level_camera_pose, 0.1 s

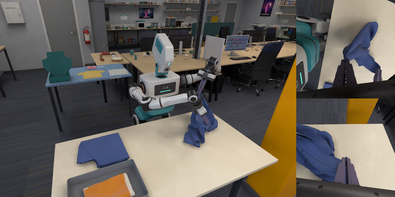R 419 700 1017, 53 84 15, 22 4 -98, 4. L 411 587 1257, -32 93 -19, 75 14 -64, 3. Base. Camera 1635, 0 46 89, 100 -1 0
R605675504553584515522504402004 L603647564468593481575514436003 B500500500

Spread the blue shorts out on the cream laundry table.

R599667502557581511517502401006 L604641561467591475578511438000
